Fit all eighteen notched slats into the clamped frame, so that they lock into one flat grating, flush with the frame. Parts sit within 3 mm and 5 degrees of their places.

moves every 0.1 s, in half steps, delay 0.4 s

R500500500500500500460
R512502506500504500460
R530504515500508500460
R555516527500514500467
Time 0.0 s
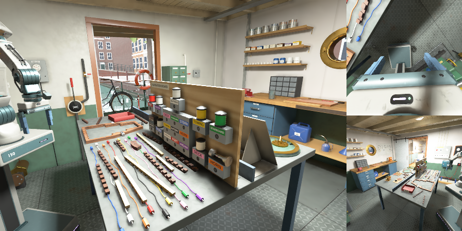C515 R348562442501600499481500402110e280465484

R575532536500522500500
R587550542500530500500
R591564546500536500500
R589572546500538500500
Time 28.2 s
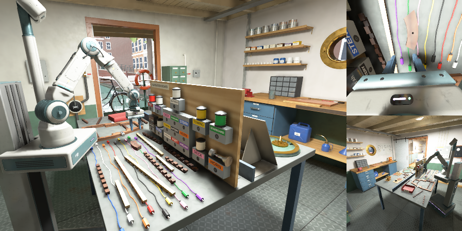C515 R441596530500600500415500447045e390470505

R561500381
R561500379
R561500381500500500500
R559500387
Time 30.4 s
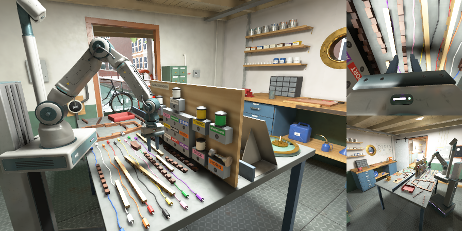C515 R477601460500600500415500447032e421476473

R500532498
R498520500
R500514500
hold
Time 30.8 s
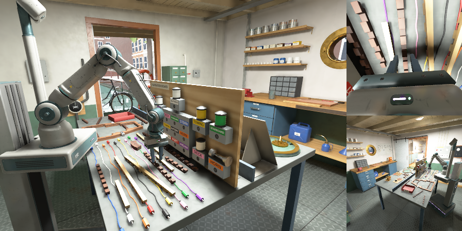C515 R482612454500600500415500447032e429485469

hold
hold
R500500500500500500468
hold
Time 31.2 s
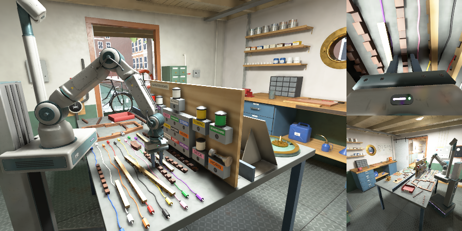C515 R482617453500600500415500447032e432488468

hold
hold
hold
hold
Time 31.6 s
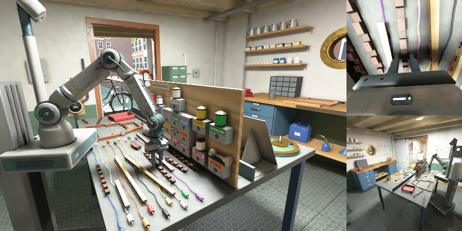C515 R482618453500600500415500447015e432488468

R500476500e488486508
R498450504e474470513
R493426526
R487422552
R478442585
R467470611
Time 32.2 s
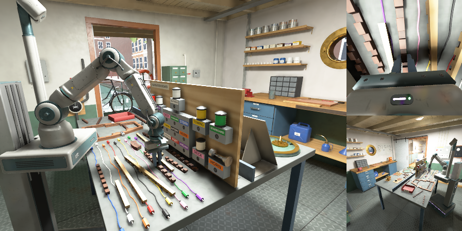C515 R482615453500600500415500447015e432487469

R455490623
R449496621
R443500619
R439500617
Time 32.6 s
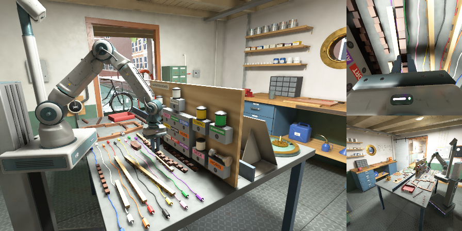C515 R479602463500600500415500447015e422478475

R433500614
R429500610
R423500606
R419500602500498500500
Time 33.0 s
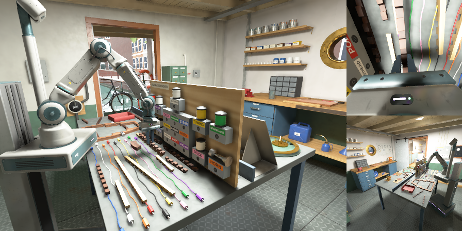C515 R467601491500600500415500447015e413475488

R420500596500486500500
R422498588500470500500
R426498578500454500500
R428500570500444500500
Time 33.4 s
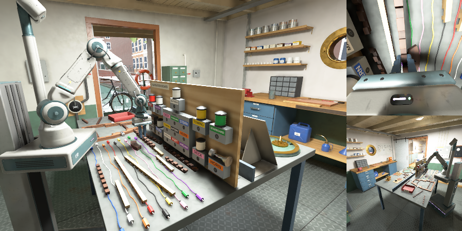C515 R452601514500600500415500447015e402473499

R430500562500440502500
R433500558502438502500
R435500554502438500500
R437500550500438500500
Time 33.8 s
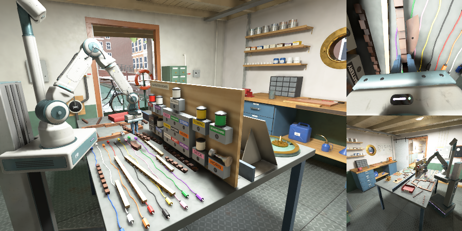C515 R436601532501600500430500429015e391471506

R435498548500440500500
R437498546500440502500
R437500542500438502500
R441500539500442502500
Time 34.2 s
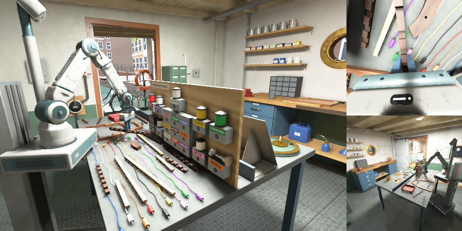C515 R421601544501600500467500405015e386470508

R461500525502464500500
hold
R500498500500498500500
hold
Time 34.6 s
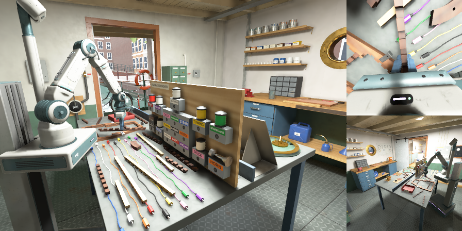C515 R408601553500600500511500401015e382470511

R500500500
hold
hold
R474500513500476500500
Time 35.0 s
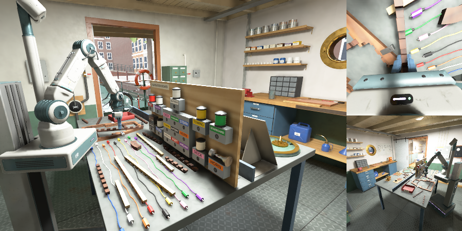C515 R405601555500600500522500402015e380470511

R447500529500452500500
R433498538500438500500
R433498536500438500500
R433500532500438502500
R431500530500440502500
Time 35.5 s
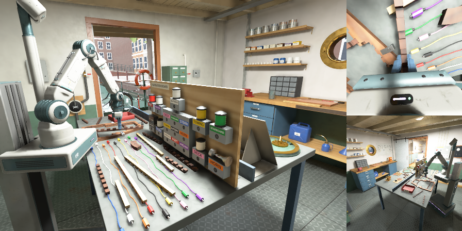C515 R405601555500600500523500403015e380471511

R431500530502440502500
R429500528502438500500
R429500526500438500500
R425500526500438500500
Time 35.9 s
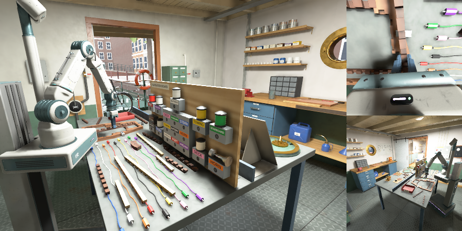C515 R389601563500600500566500425015e376471514

R425500524500440500500
R421500522500440500500
R419498520500438502500
R415498520500438502500
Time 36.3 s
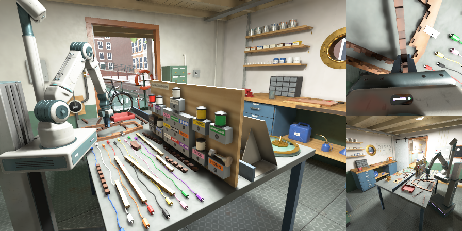C515 R377601568500600500589500455015e373472516

R414500516500440502500
R412506512500442500500
R424520508500448500500
R444534505502460500500
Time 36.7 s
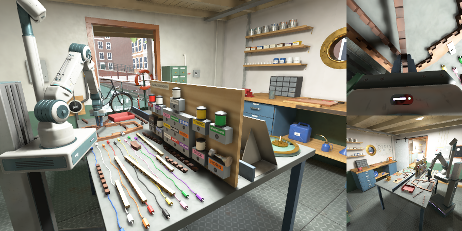C515 R358601574500600500600500503015e369474520

R472538501502478502500
R490534500500492502500
R500524500500498500500
R502516500
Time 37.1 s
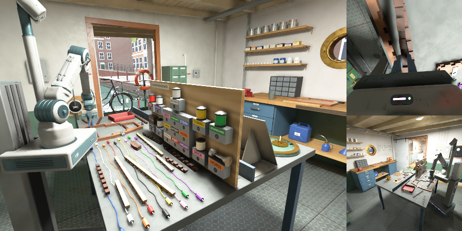C515 R341603576500600500590500543015e363478524

hold
R500502498
hold
hold
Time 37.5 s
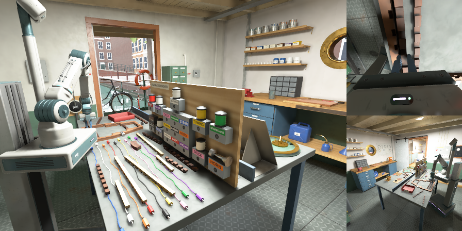C515 R337610577500600500585500552015e362482528

hold
R500500500
R498504502
R498506504
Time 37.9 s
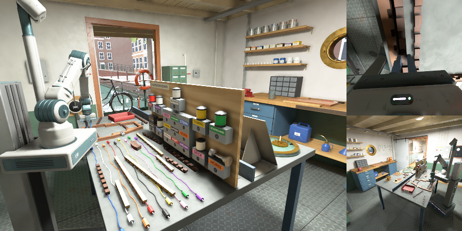C515 R337611577500600500585500552015e361483529

R498508504
R500508504
R500510502
R500510500
R500510500
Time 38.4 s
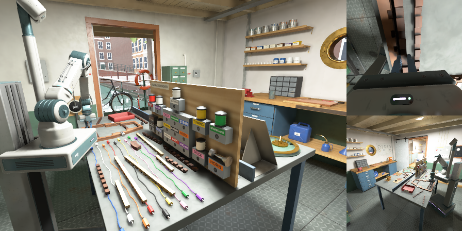C515 R337612577500600500585500552015e361483529

R500510500
R500512500
R500512498
R500512498
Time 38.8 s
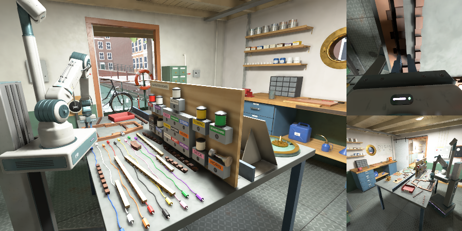C515 R337614578500600500585500552015e361485531

R500512500
R500512500
R500500500500500500500
hold
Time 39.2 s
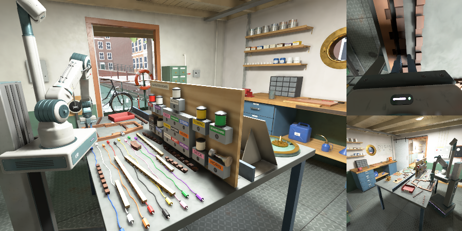C515 R337617577500600501585500552015e360486532

hold
hold
hold
hold
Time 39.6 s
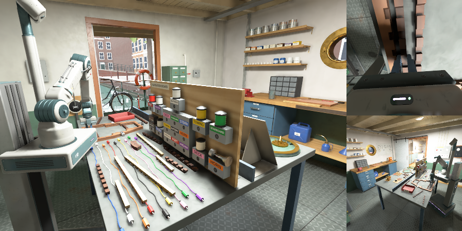C515 R337618578500600500585500552015e360487533

R500500498500500500510
R500500500500500500503
hold
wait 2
R500484500
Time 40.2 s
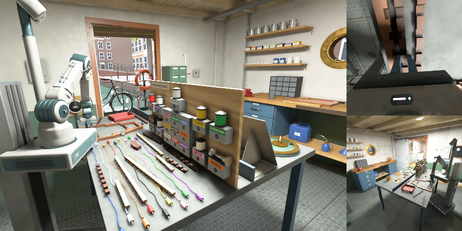C515 R337618578500600500585499552024e360487533

R500460498
R514430494
R534410489500500500504
R566414482500498500500
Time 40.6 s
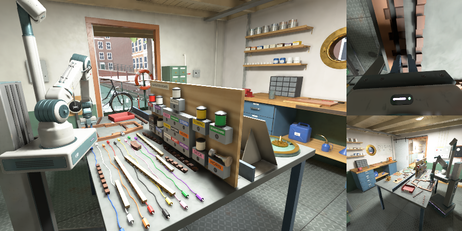C515 R337618578500600500585500552018e360487533

R599438470500496500500
R621468465
R629488463498496502500
R631498463
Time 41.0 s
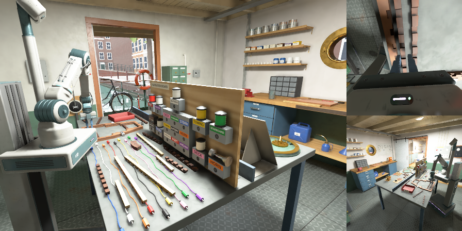C515 R340605577500600500585500552022e364479525

R631500463500496500500
R629498461
R629500461500496500500
R629500463500496500500
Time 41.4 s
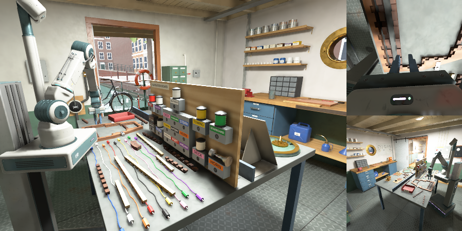C515 R362597570500600500584500554022e377472514

R631500463500496500500
R631500463500496500500
R631500463500496498500
R631500463504496494500
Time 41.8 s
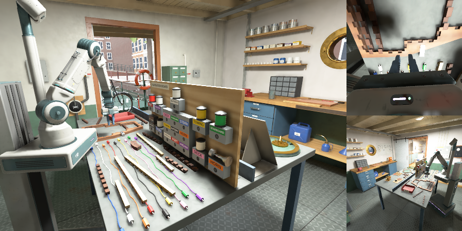C515 R390596563500600500582500557022e390471506

R631500463510496486500
R633500465519496474500
R631498469529496461500
R619496471531498459500
